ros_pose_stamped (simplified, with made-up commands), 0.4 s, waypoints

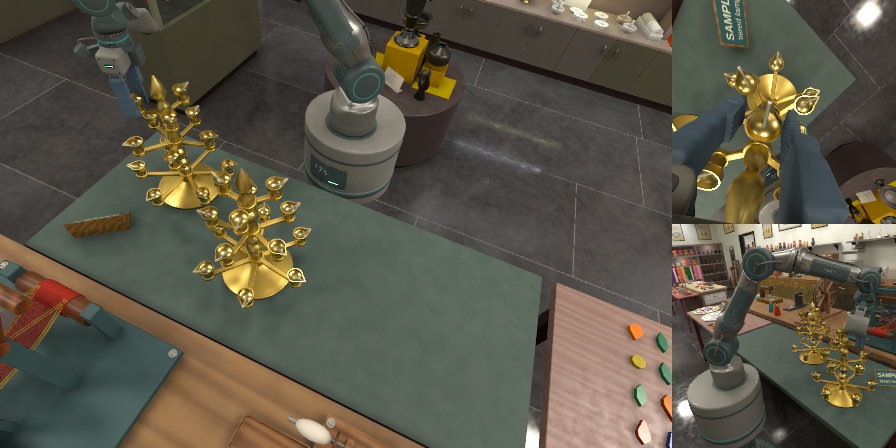R 501 -361 292, -2 0 -100, -84 -54 2, 47. Base. Camera 921 423 878, -53 -25 -81, -54 84 9
pose: {position: {x: 0.5006, y: -0.3611, z: 0.2924}, orientation: {x: 0.877, y: -0.480, z: -0.008, w: 0.007}}
gripper: {position: 0.0469}
base: {forward: 0.0000, left: 0.0000, turn_left: 0.000}

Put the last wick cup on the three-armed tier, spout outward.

pose: {position: {x: 0.5003, y: -0.3600, z: 0.3053}, orientation: {x: 0.877, y: -0.480, z: -0.009, w: 0.007}}
base: {forward: 0.0000, left: 0.0001, turn_left: 0.000}
